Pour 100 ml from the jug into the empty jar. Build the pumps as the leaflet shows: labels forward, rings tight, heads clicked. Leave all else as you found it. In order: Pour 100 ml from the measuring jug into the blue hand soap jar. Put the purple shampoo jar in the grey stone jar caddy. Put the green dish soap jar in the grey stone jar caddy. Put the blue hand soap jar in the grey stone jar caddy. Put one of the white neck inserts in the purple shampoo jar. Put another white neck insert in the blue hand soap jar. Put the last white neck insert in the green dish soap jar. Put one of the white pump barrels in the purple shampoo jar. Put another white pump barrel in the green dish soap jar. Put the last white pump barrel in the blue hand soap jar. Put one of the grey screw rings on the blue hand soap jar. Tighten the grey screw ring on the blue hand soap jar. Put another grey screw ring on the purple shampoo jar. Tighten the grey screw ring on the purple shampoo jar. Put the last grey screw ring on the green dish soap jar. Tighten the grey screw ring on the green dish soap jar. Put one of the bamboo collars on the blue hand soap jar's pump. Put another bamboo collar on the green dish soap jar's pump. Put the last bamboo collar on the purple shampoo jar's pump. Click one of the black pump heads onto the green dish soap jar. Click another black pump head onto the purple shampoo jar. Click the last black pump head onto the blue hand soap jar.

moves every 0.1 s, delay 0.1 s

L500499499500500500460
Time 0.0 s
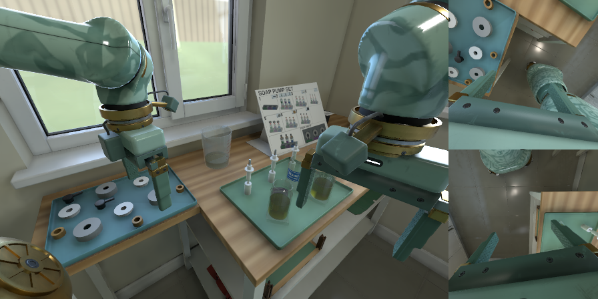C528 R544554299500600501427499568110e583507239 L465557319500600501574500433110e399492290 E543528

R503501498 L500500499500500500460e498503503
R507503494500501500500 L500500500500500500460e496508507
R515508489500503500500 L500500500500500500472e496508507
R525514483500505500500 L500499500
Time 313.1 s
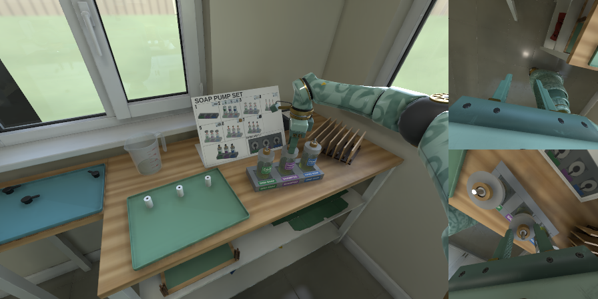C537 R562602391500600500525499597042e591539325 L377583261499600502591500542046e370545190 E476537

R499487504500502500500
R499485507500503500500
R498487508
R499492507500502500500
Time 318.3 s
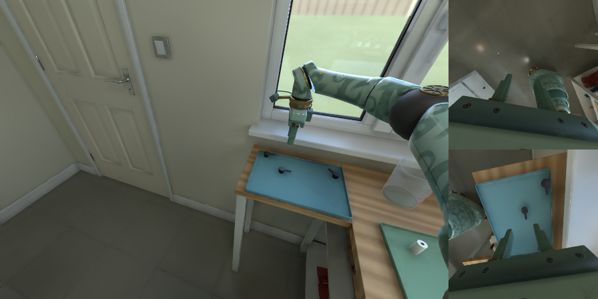C537 R561596395500600500529499596042e587536327 L377583261499600502591500542046e370545190 E476537

hold
hold
R500504502500501500500
R500510503
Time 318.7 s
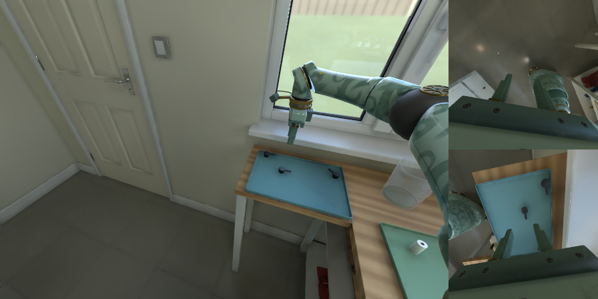C537 R561596395500600500529499596042e587536327 L377583261499600502591500542046e370545190 E476537

R500520503500503500500
R500529502500504500500
R501540501500505500500
R500547500500506500500
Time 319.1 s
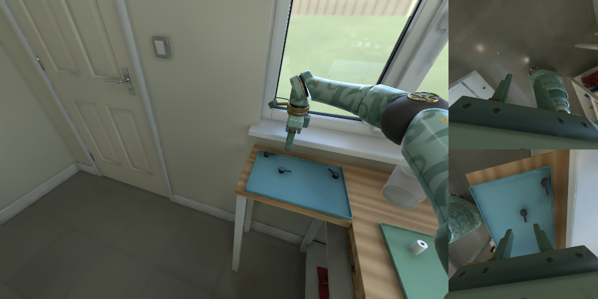C537 R561604396500600500533500594042e585540328 L377584261499600502591500542046e370545190 E476537

R500543500501505500500
R500536500
R500524500501501501500
R500514500
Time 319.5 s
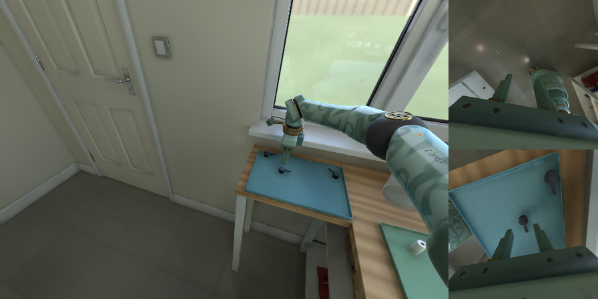C537 R561622396501600500539499592042e582550329 L377583261499600502591500542046e370545190 E476537

R501506500500500500500
hold
hold
hold
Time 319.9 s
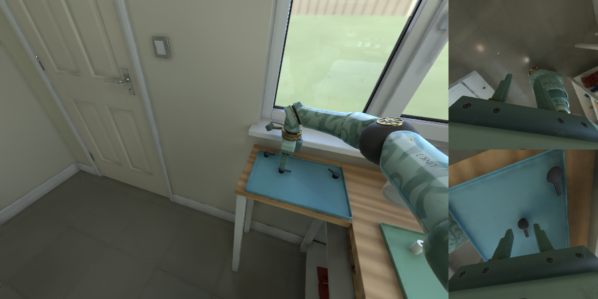C537 R561626396500600500539500592042e580552329 L377583261499600502591500542046e370545190 E476537

hold
hold
hold
hold
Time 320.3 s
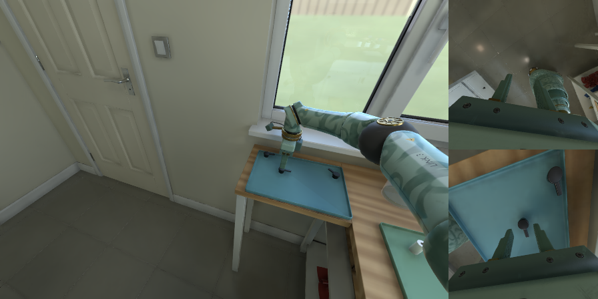C537 R561626396500600500539499592042e580552329 L377583261499600502591500542046e370545190 E476537

hold
hold
hold
hold
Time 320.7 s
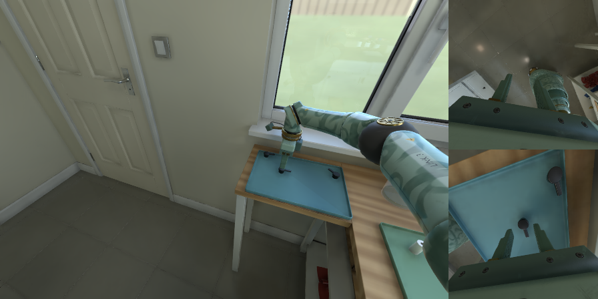C537 R561626396500600500539499592042e580552329 L377584261499600502591500542046e370545190 E476537

hold
hold
hold
hold
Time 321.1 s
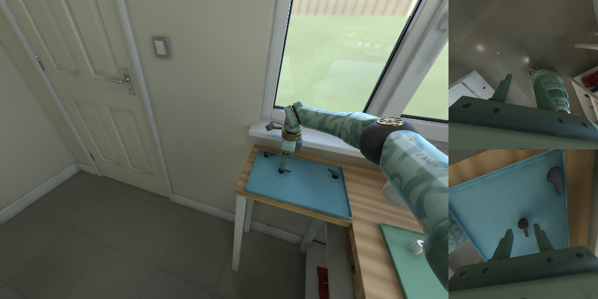C537 R562626396500600500539499592042e580552329 L377584261499600502591500542046e370545190 E476537

R500504500
R500510500
R500518500500499500500
R500522500
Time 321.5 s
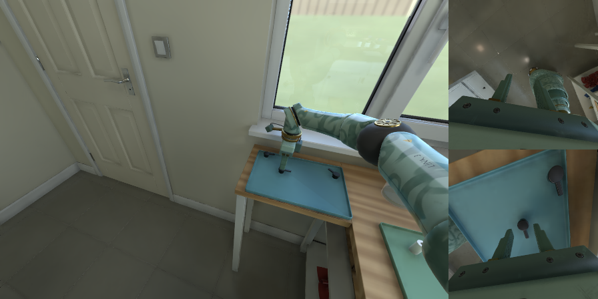C537 R562628396500600500539500592042e580553329 L377583261499600502591500542046e370545190 E476537

R500519500
R500512500
R501506499
hold
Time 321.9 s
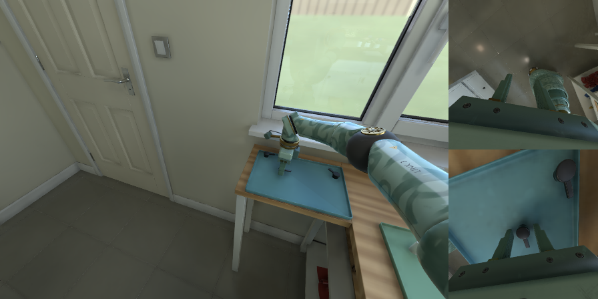C537 R562636396500600500538500592042e576558329 L377583261499600502591500542046e370545190 E476537

R500499500
hold
hold
hold
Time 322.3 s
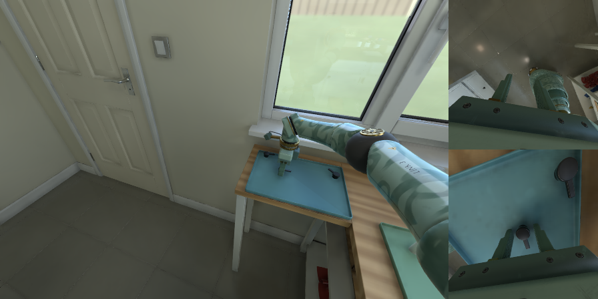C537 R562636396500600500539499592042e576558329 L377583261499600502591500542046e370545190 E476537

R500500499500500500460
R500500499500500500460
R500499500500500500467
hold
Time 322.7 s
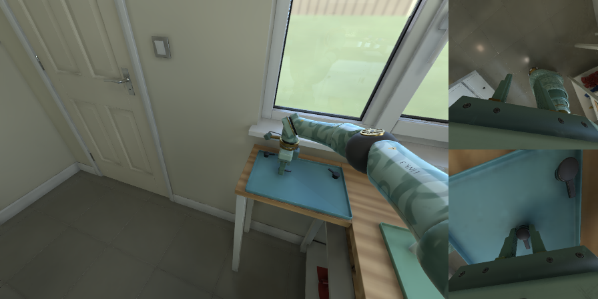C537 R561636396500600500539499592025e576558329 L377584261499600502591500542046e370545190 E476537

hold
hold
hold
hold
